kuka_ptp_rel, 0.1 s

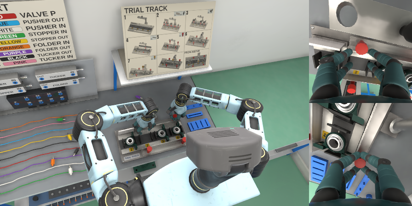R joints 69 44 -88 96 -104 82 -150, 459 -187 64, -7 -1 -100, 92 39 -7, 0, tips 19 -6 131, 19 6 131, -19 7 131, -19 -8 131. L joints 86 14 -110 90 -95 69 0, 430 8 65, 0 0 -100, 21 -98 0, 35, tips 19 25 131, 19 -26 131, -19 -27 131, -19 26 131. Torso joints 791. Base. Camera -2 255 1107, 46 -29 -84, -30 -94 15

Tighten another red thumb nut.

R: PTP_REL {A1 -0.64, A2 0.14, A3 0.86, A4 0.07, A5 -0.21, A6 0.30, A7 11.19}
R: SET_thumb({thumb_x 0.1, thumb_y 3.6, thumb_z -2.4})
R: SET_index({index_x 0.0, index_y -4.2, index_z -4.6})
R: SET_middle({middle_x 0.0, middle_y -3.5, middle_z -4.0})
R: SET_ring({ring_x 0.0, ring_y 3.7, ring_z -3.7})
L: PTP_REL {A1 -0.20, A2 -0.31, A3 0.19, A4 -0.73, A5 0.04, A6 0.09, A7 2.80}
L: GRIP(35.3)
